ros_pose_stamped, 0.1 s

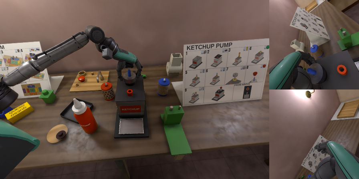R 421 -265 584, 45 82 -37, 79 -55 -26, 96, tips 15 -12 123, 21 106 124, 4 106 125, -13 107 122, -28 104 102. L 512 228 175, -1 1 -100, -67 75 1, 59, tips 15 -9 124, 24 -84 125, 7 -84 126, -10 -41 61, -22 -40 54. Base. Head 22 39. Camera 125 32 518, 65 29 -70, 37 -93 -4
right_pose: {position: {x: 0.4207, y: -0.2646, z: 0.5844}, orientation: {x: -0.763, y: -0.319, z: -0.439, w: 0.351}}
right_gripper: {position: 0.0960}
right_thumb: {thumb_x: 0.0149, thumb_y: -0.0120, thumb_z: 0.1231}
right_index: {index_x: 0.0211, index_y: 0.1056, index_z: 0.1242}
right_middle: {middle_x: 0.0039, middle_y: 0.1063, middle_z: 0.1253}
right_ring: {ring_x: -0.0125, ring_y: 0.1067, ring_z: 0.1216}
right_little: {little_x: -0.0281, little_y: 0.1044, little_z: 0.1022}
left_pose: {position: {x: 0.5116, y: 0.2281, z: 0.1748}, orientation: {x: 0.357, y: -0.934, z: -0.006, w: 0.005}}
left_gripper: {position: 0.0592}
left_thumb: {thumb_x: 0.0149, thumb_y: -0.0094, thumb_z: 0.1243}
left_index: {index_x: 0.0237, index_y: -0.0836, index_z: 0.1252}
left_middle: {middle_x: 0.0065, middle_y: -0.0837, middle_z: 0.1257}
left_ring: {ring_x: -0.0103, ring_y: -0.0408, ring_z: 0.0606}
left_little: {little_x: -0.0217, little_y: -0.0401, little_z: 0.0545}
base: {forward: 0.0000, left: 0.0000, turn_left: 0.000}
head: {pan: 0.386, tilt: 0.682}

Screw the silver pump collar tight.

right_pose: {position: {x: 0.4210, y: -0.2648, z: 0.5843}, orientation: {x: -0.764, y: -0.318, z: -0.439, w: 0.351}}
left_pose: {position: {x: 0.5118, y: 0.2279, z: 0.1755}, orientation: {x: 0.554, y: -0.833, z: -0.005, w: 0.006}}
left_gripper: {position: 0.0597}
left_thumb: {thumb_x: 0.0153, thumb_y: -0.0095, thumb_z: 0.1243}
left_index: {index_x: 0.0237, index_y: -0.0840, index_z: 0.1252}
left_middle: {middle_x: 0.0065, middle_y: -0.0833, middle_z: 0.1259}
left_ring: {ring_x: -0.0103, ring_y: -0.0408, ring_z: 0.0626}
left_little: {little_x: -0.0207, little_y: -0.0391, little_z: 0.0585}
base: {forward: 0.0002, left: 0.0000, turn_left: 0.000}
